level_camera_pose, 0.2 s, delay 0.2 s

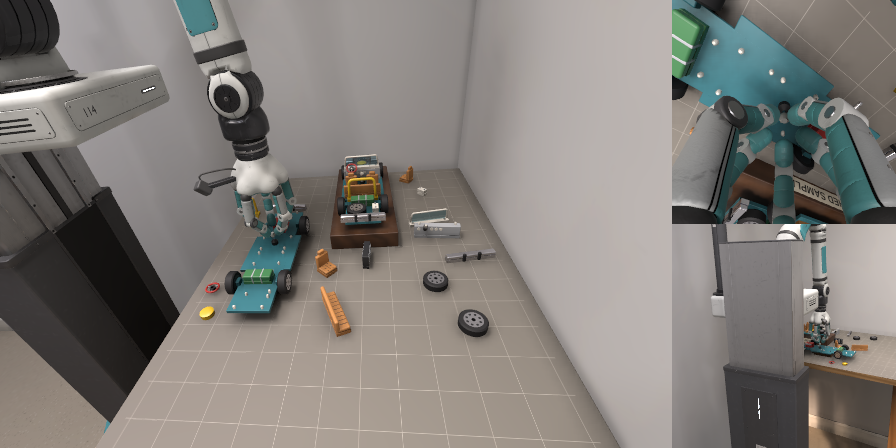R -167 331 526, 0 100 0, 40 0 92, 23, tips 0 -20 147, 18 -6 147, 11 16 147, -12 16 147, -18 -6 147. Base. Camera 406, -6 55 84, 99 11 0
R458583381500600500540500592023t500500500i500500500m500500500r500500500l500500500 B500500500

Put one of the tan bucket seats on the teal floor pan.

R470570391500600500535500594034t500495500i506498500m504505500r497505500l494499500
